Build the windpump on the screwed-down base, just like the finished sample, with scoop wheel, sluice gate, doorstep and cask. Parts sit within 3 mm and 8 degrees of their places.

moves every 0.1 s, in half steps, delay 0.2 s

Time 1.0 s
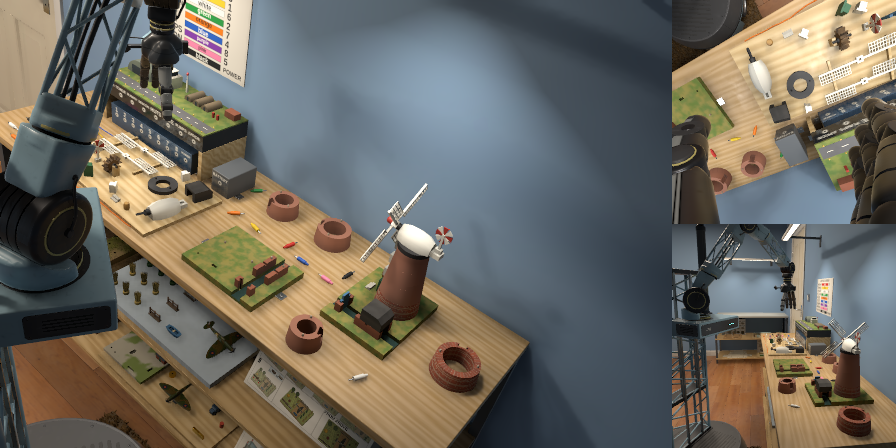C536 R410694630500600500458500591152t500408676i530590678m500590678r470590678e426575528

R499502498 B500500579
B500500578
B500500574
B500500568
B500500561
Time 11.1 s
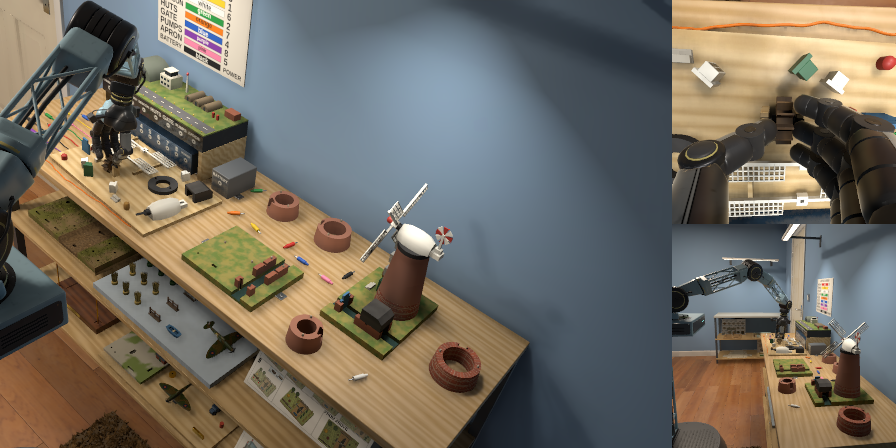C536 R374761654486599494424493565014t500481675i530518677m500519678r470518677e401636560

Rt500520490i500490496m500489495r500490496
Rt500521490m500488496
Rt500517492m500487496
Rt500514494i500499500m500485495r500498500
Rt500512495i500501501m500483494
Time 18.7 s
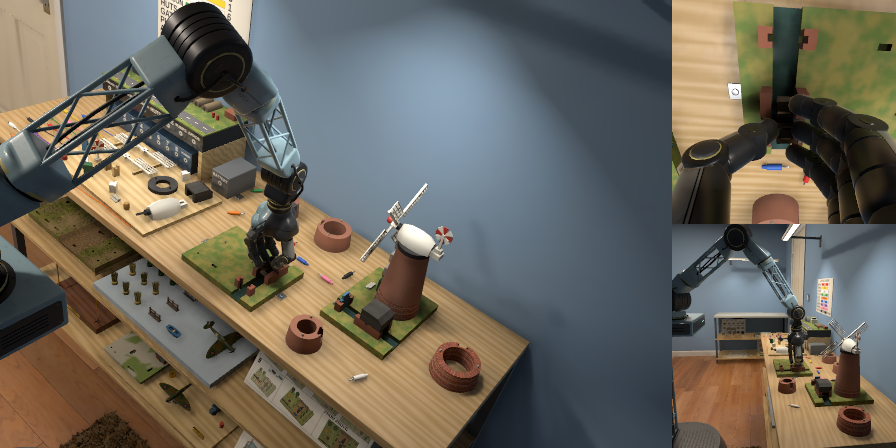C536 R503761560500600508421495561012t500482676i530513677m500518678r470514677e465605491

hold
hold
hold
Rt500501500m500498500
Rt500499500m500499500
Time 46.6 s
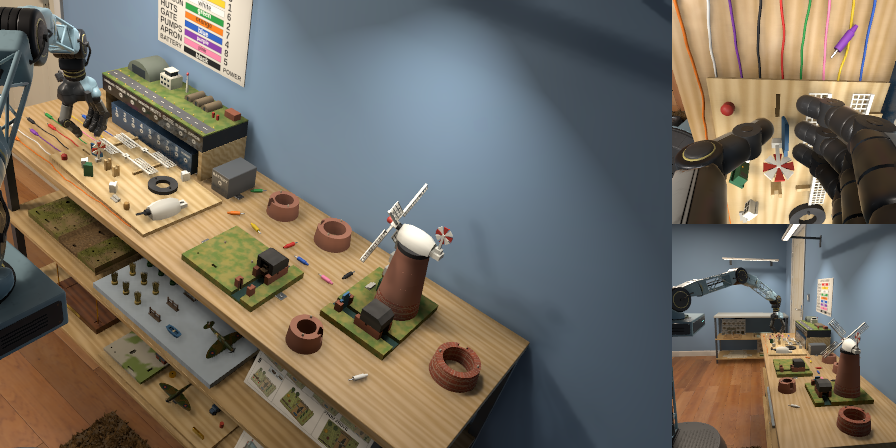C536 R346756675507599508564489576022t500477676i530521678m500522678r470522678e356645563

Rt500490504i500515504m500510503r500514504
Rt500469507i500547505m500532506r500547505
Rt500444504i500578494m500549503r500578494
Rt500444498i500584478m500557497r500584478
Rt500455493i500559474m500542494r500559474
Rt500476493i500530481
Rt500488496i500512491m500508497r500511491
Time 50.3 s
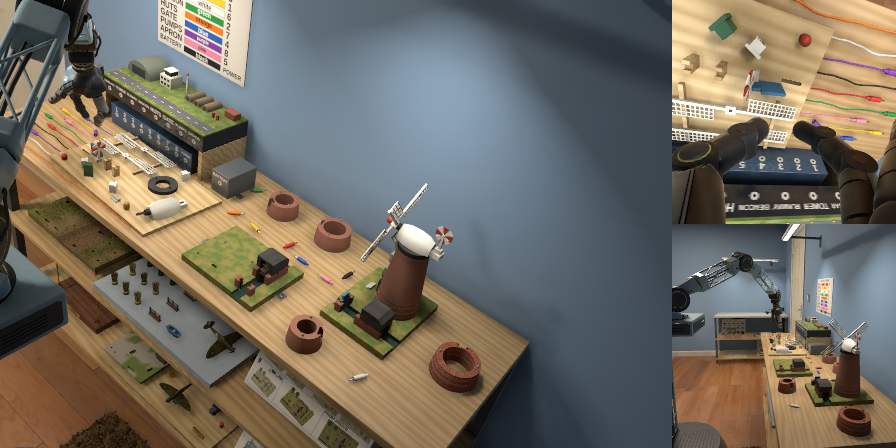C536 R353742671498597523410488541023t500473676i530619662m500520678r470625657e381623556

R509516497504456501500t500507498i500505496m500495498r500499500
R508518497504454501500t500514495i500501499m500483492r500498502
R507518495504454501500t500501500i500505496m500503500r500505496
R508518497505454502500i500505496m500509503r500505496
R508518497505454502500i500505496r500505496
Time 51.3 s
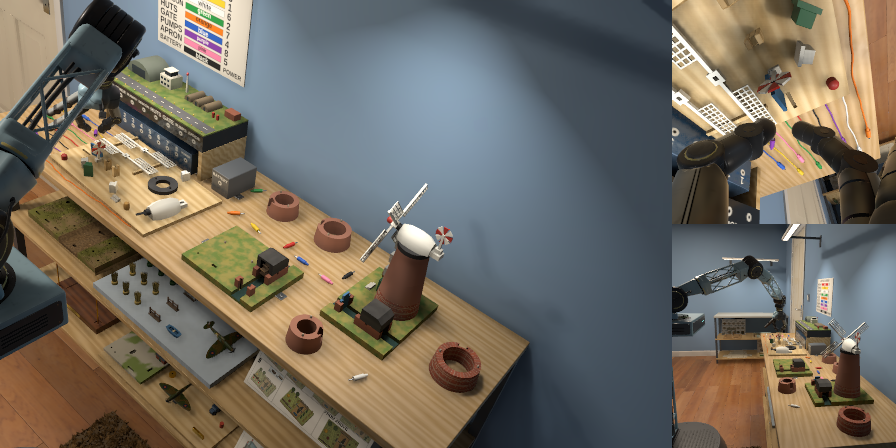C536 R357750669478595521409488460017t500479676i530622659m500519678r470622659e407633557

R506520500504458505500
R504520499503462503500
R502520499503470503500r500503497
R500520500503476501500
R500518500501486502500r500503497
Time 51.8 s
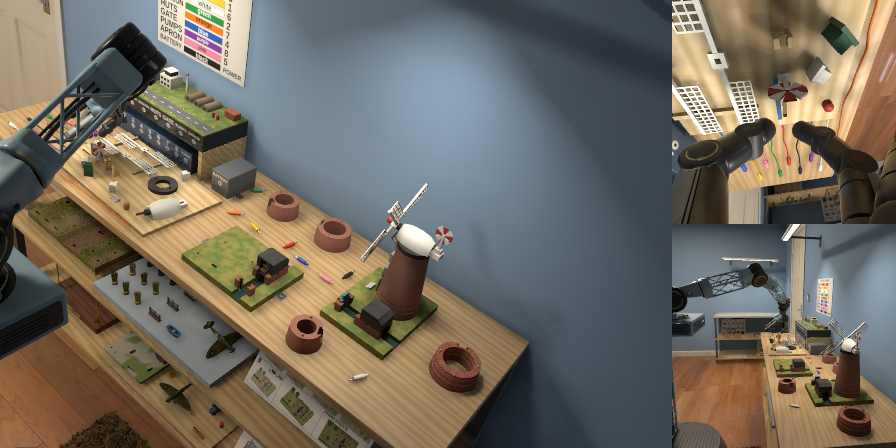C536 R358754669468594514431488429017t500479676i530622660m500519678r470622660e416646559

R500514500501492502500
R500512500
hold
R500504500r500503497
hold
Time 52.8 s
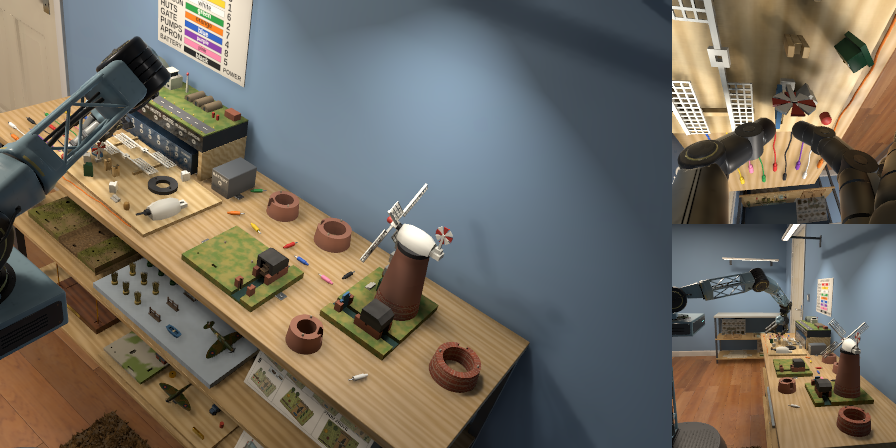C536 R358758669465593511441487420017t500479676i530622660m500519678r470619662e417652560

R502522499r500503497
R502526499r500503497
R502528499r500503497
R501526502r500504496
R500524500
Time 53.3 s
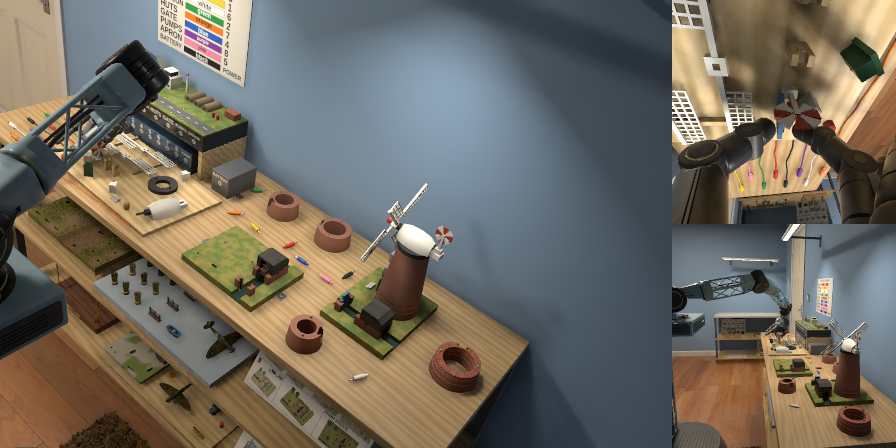C536 R358763669466593511441488420017t500479676i530622660m500519678r470616664e417654561

R502520499r500506495
R502514499
R502510499
Rr500505496
Rr500505496
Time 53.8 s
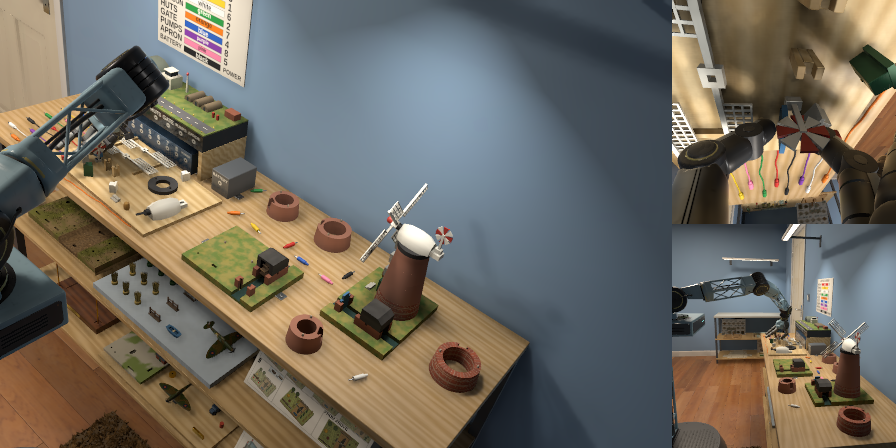C536 R358768669466593511441488420017t500479676i530622660m500519678r470617663e416658562

R500502500r500505496
Rr500505496
Rt500502500i500503497m500499500
Rt500505500m500496500
Rt500505500
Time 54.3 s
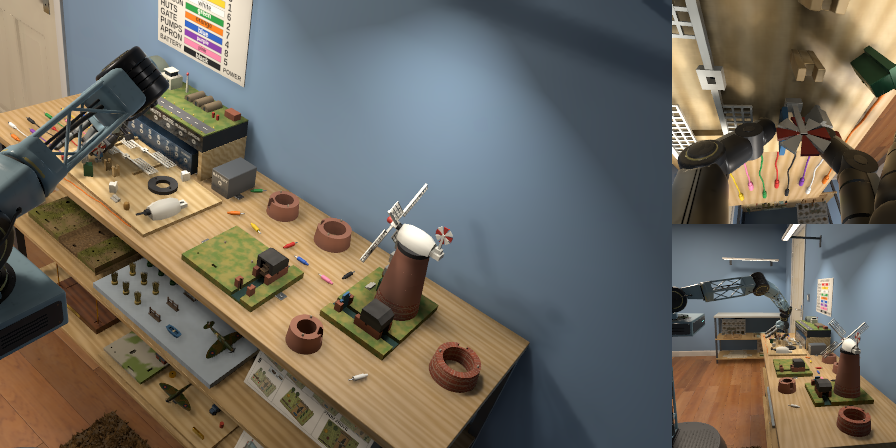C536 R358768669466593511441488420017t500479676i530622660m500519678r470623658e416658562

Rt500505500m500495500
Rt500505500m500495500
Rt500505500m500495500
Rt500505500m500495500
Rt500505498i500503497m500493497
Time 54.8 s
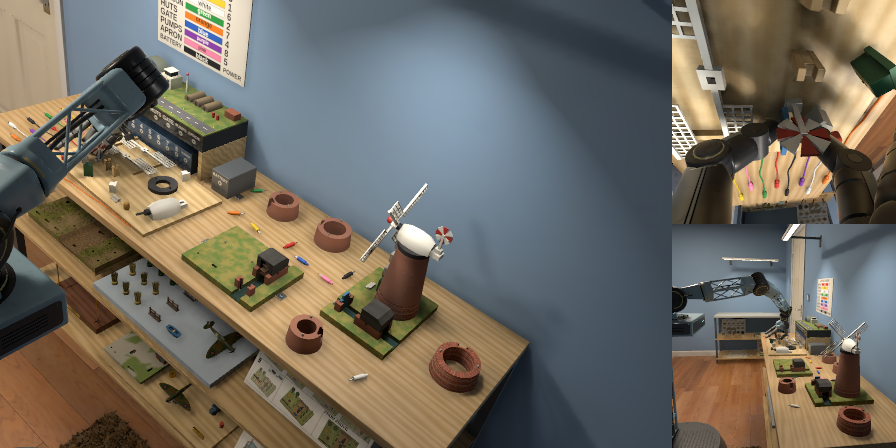C536 R358768669466593511441488420005t500485676i530621660m500513678r470623659e416658562

Rt500515493i500500499m500477489r500498501
Rt500524486i500497503m500464477r500495504
Rt500527484i500494505m500460474r500492507
Rt500527485i500494505m500460474r500493505
Ri500493505r500495504
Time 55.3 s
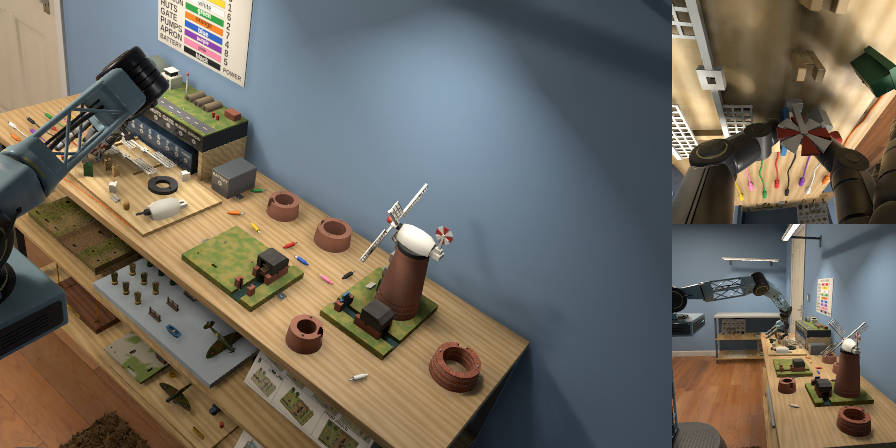C536 R358768669466593511441488420000t500488675i530617663m500511677r470617664e416658562

Ri500494504r500496503
Ri500496503r500494504
Ri500495503r500496502
R499502503
R497500503i500498501r500498501
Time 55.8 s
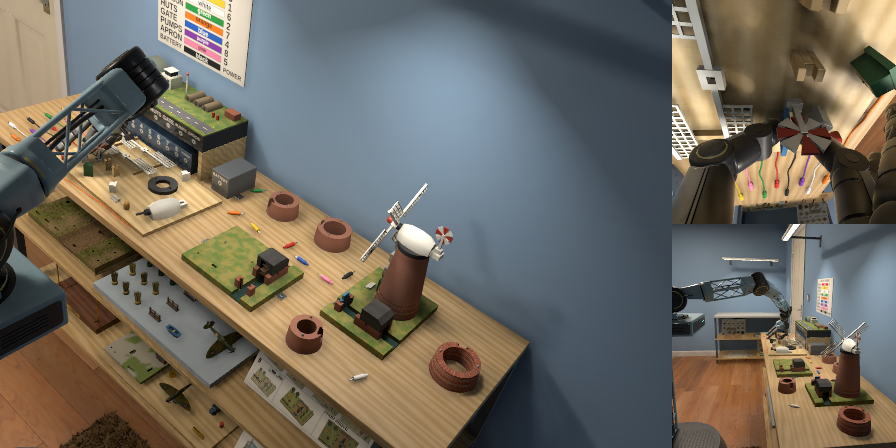C536 R358768669466593511441488420000t500489675i530609669m500511677r470608670e416658562

R494498506i500497501r500494503
R493496509i500496502
R487492511
R484488514i500495503r500495502
R484478516
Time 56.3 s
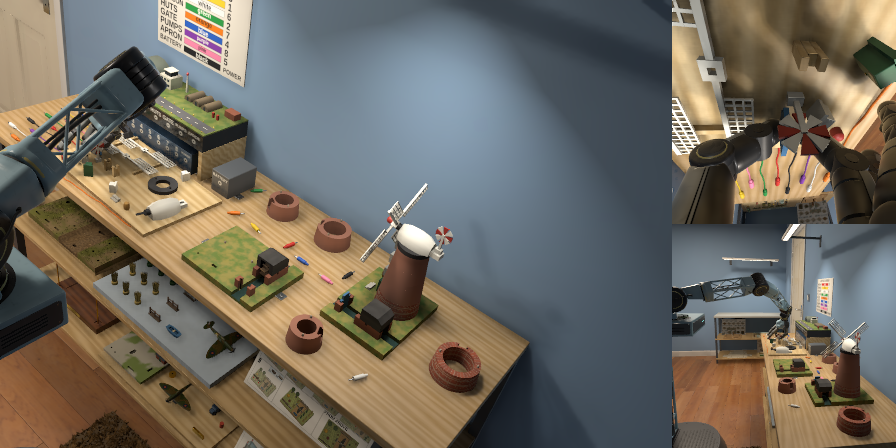C536 R357767671466593511441488420000t500489675i530603673m500511677r470601673e415659562

R486470515r500495502
R489466510
R490466508
R494474506
R495482504
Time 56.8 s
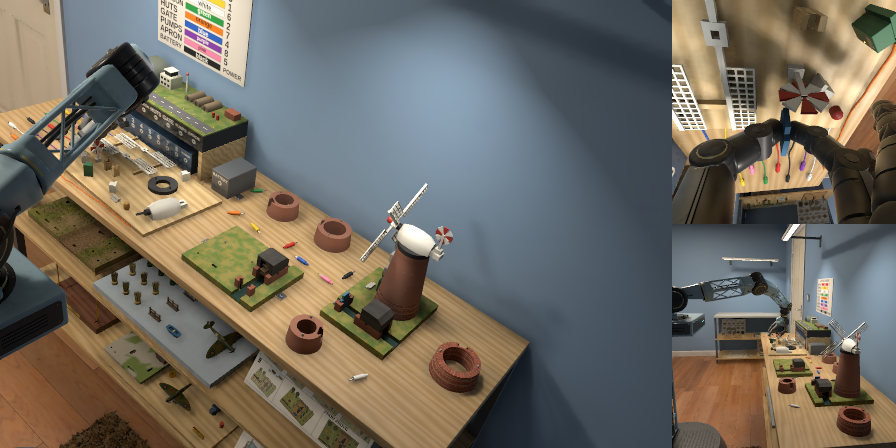C536 R353760674466593511441488420000t500489675i530599675m500511677r470596676e411657563

R498492501498500501500
hold
hold
hold
R500488500499500498500
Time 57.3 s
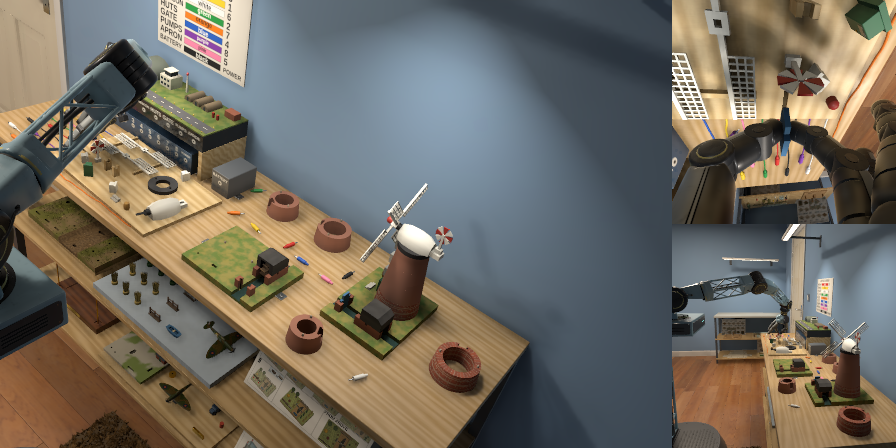C536 R352757675466594510441487421000t500489675i530598675m500511677r470595676e409656563

R500474500498500494500
R501454497495500491500
R507442491490500489500
R522434479486500486500e484450491
R535434467485500482500
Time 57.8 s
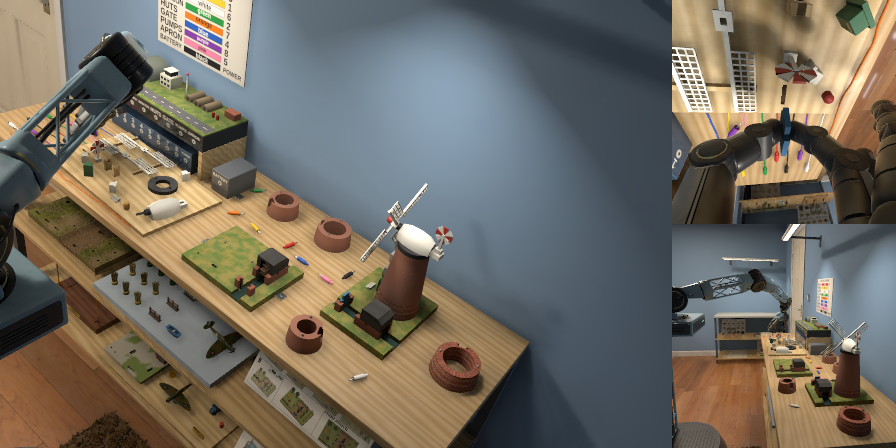C536 R353750674470595508440487421000t500489675i530598675m500511677r470595676e407653563

R554446449485500480500
R567464432482500479500
R582482418482500479500
R590494413482500479500
R593500410483498481500
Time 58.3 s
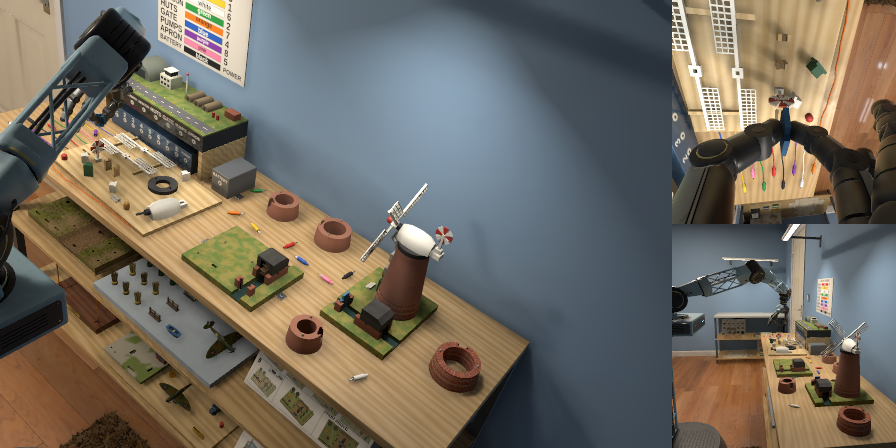C536 R365737662485599496438487423000t500489675i530598675m500511677r470595676e407639559

R595504409483498481500
R595504407482500479500
R595504407482500479500e527450463
R593502408482500479500
R595504407482500479500
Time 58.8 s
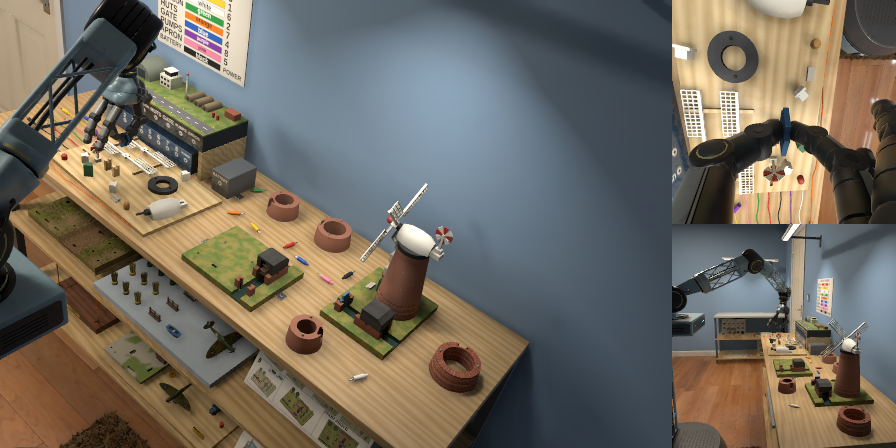C536 R389736639503598483436488424000t500489675i530598675m500511677r470595676e415624550

R595502407482500479500
R593504408482500479500
R595504409483500481500
R595504407482500479500
R595504407482500479500
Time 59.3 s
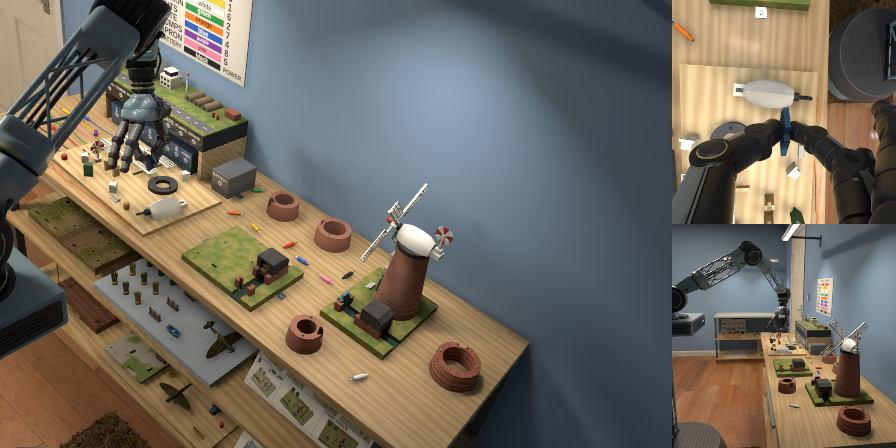C536 R413736616520593470434490425000t500489675i530598675m500511677r470595676e421614542

R593504408482500479500
R595506407483500481500e515474469
R595508407482500479500e515478471
R595510407482500479500
R593514408482500479500
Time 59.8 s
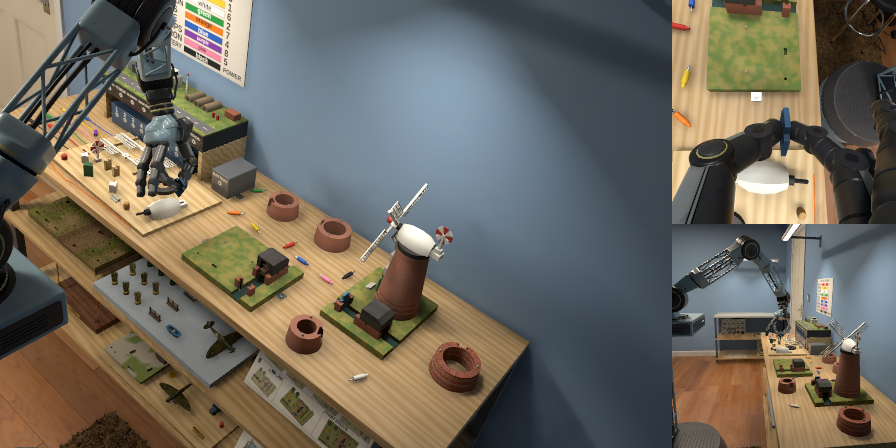C536 R437737593535584457433491427000t500489675i530598675m500511677r470595676e425608535

R591520409483500481500
R593524408485500480500
R593528410484500478500
R592532411484500478500
R586540413483498481500e522516501
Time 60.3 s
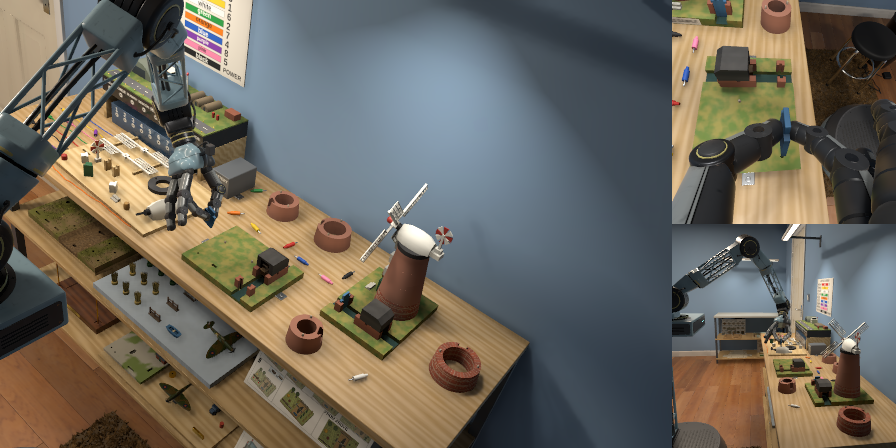C536 R461740570548570447431493428000t500489675i530598675m500511677r470595676e429606531

R583544416485498480500e524522502
R573544425487500481500
R560542441488500485500
R542540458492498490500
R528536471494498494500
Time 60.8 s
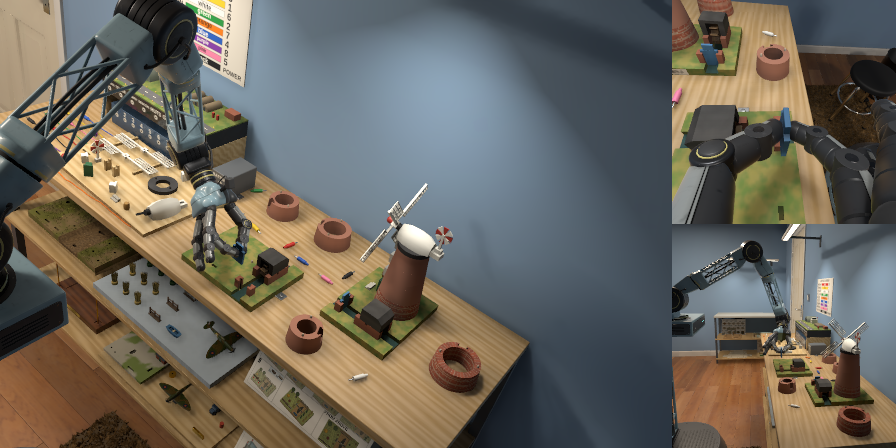C536 R482749550559553439430495429000t500489675i530598675m500511677r470595676e435614533

R516526484
R507518495499500498500
R502512499
R499510498
hold
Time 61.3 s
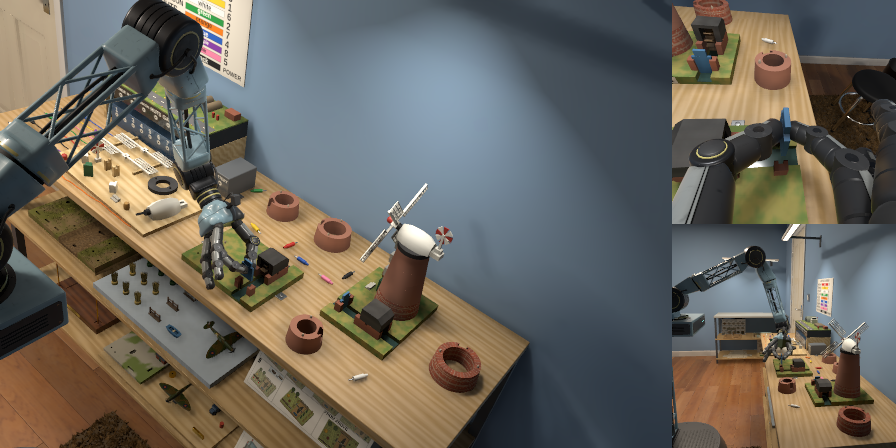C536 R488755544561549437430495428000t500489675i530598675m500511677r470595676e437620536

hold
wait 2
R501506502
R499510503
R499512503
R499512503497500499500
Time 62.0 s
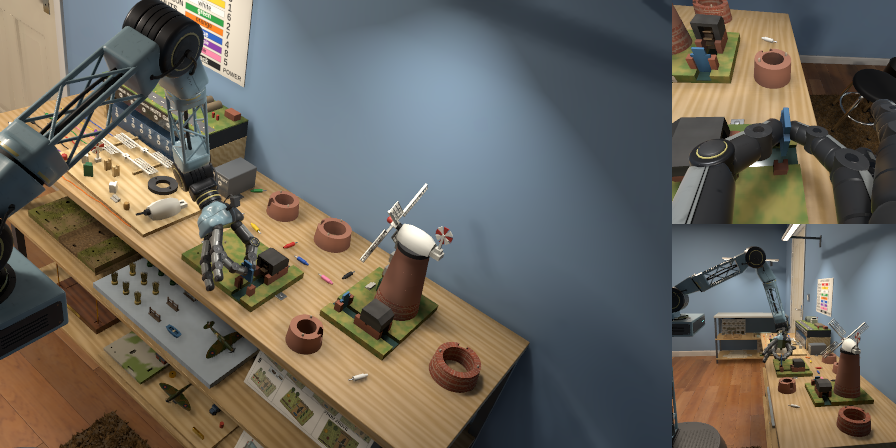C536 R488756544561549438430495428000t500489675i530598675m500511677r470595676e437621537

R501512502
R501514502
R501514502
R500514500
R500512500
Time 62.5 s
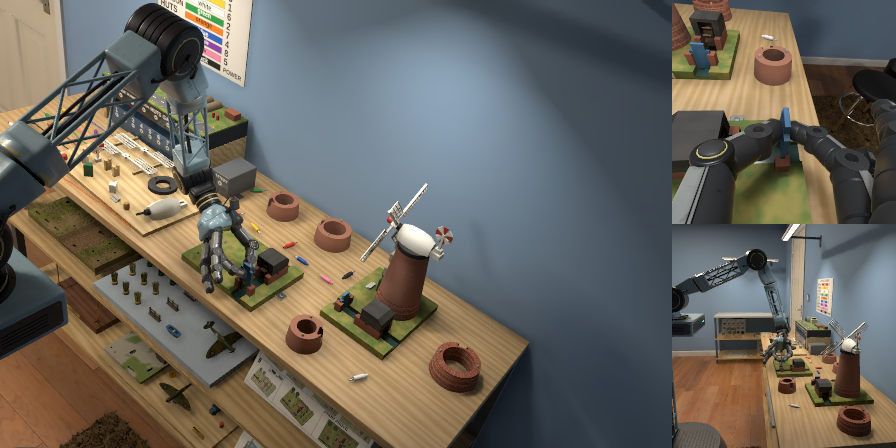C536 R488759545561548437430495428000t500489675i530598675m500511677r470595676e437624539

R500510500
hold
R500504500
hold
hold
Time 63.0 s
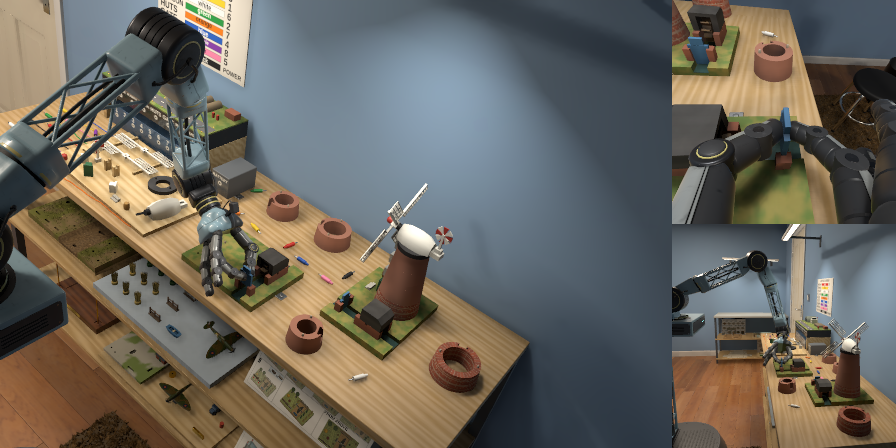C536 R487761545561548437430495428000t500489675i530598675m500511677r470595676e438626540

R500506500
R500510500
R500516500
R500520500
R501524497503498501500
R501528497
R501524497
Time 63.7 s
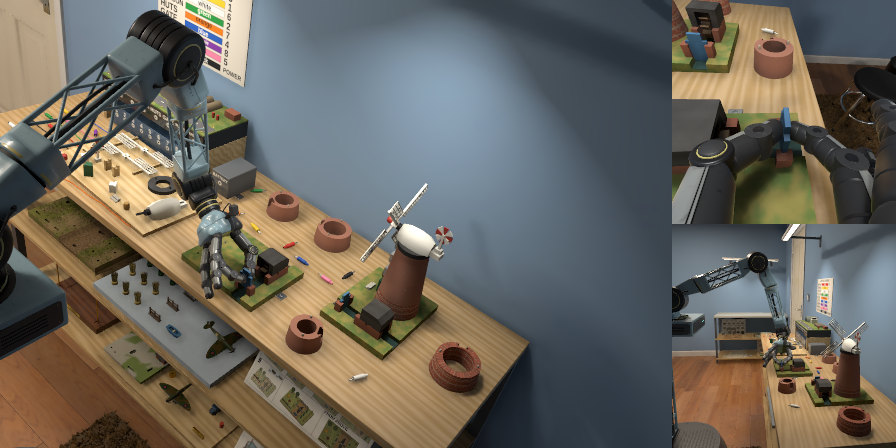C536 R487763545561548437430495428000t500489675i530598675m500511677r470595676e438628541

R502522499
R502516499
Re507490491
R502506499
hold
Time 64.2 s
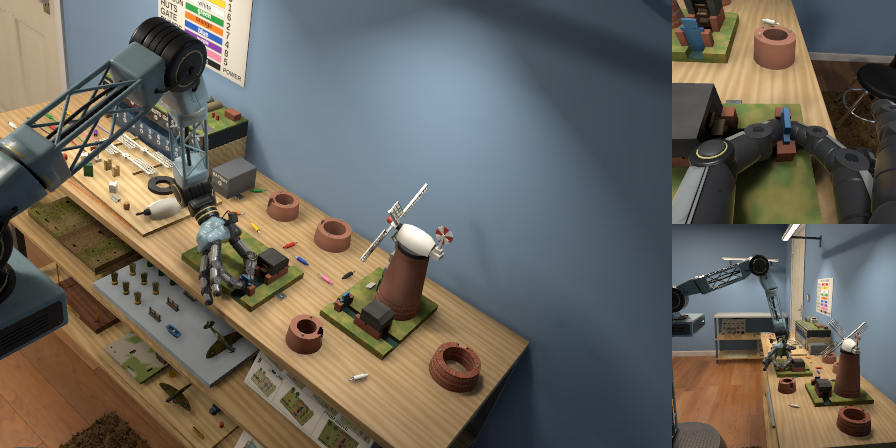C536 R487769545562549438431495428000t500489675i530598675m500511677r470595676e439632542

hold
Rt500520490m500468482
Rt500507497m500488495
Rt500499500m500500501
Rm500501500
Rt500499500
Rm500500499
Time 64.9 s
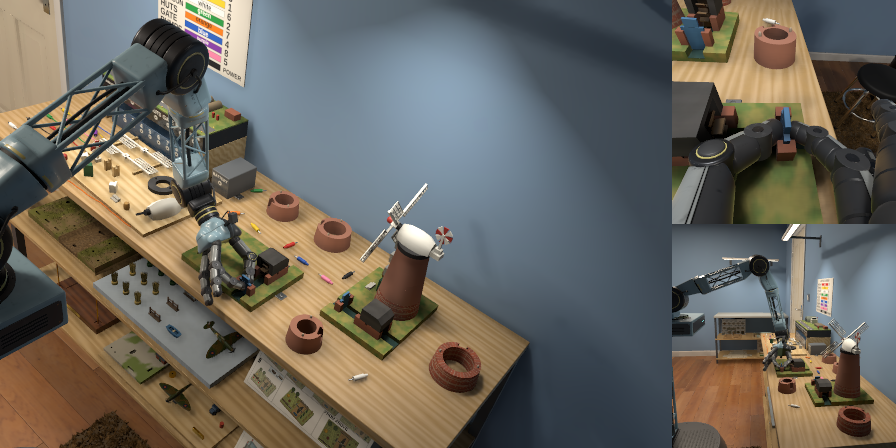C536 R487769545562548438431495428001t500488675i530598675m500512678r470595676e440632542

Rt500497499m500502499
Rt500495499m500503499
Rt500495500m500503500
Rt500495500m500501500
hold
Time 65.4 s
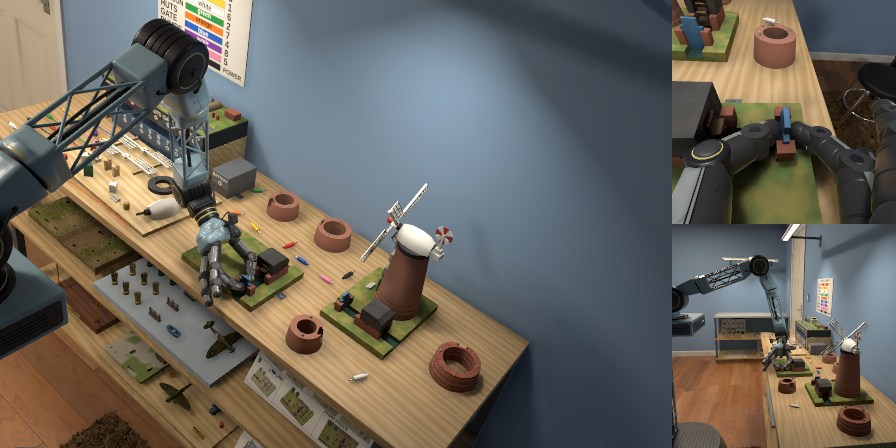C536 R487769545562549438431496428007t500485674i530598675m500515677r470595676e440632542

R503502501t500496501
Rt500495501
R503496501
R501488502t500496501
R497476503t500498501
R488466508t500502500
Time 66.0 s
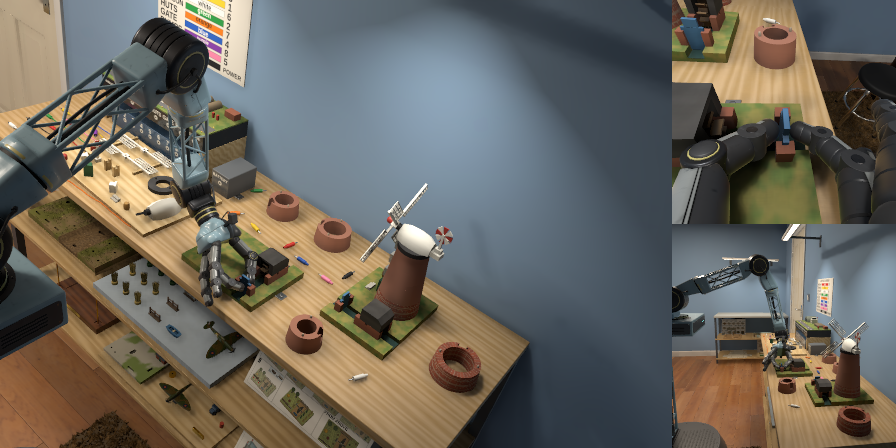C536 R488768545562549439431496427011t500482674i530598675m500516677r470595676e440631541

R472464523t500501501i500512493m500501501r500513493
R455470535i500515491r500517491
R444480545i500515490r500517490
R443490548t500499500i500512491r500515489
R452498538i500511491r500513490
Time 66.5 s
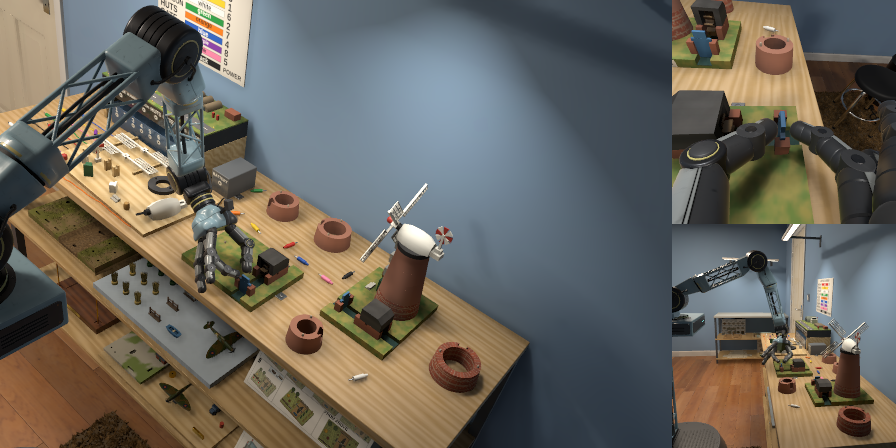C536 R482761549562549438431495428013t500481675i530607671m500517678r470605671e435625541

R467502526i500510492
R483502512r500506496
Rr500503498
Ri500501499
hold
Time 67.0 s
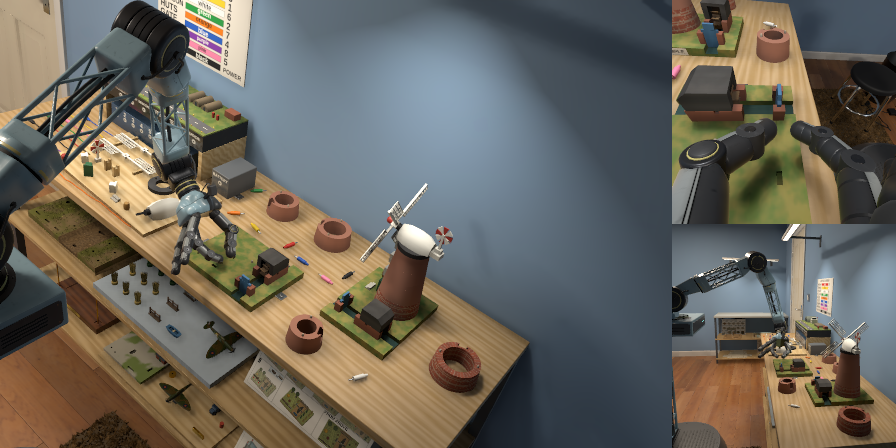C536 R472759557562549438431495428014t500480676i530624658m500517678r470623658e429626545

Rm500501500
Rt500490505i500496504m500511504r500495504
Rt500469508i500485511m500534506r500486510
Rt500446505i500475517m500547505r500474517
Rt500440498i500474516m500558498r500473516
Rt500454494i500479511m500543494r500479511
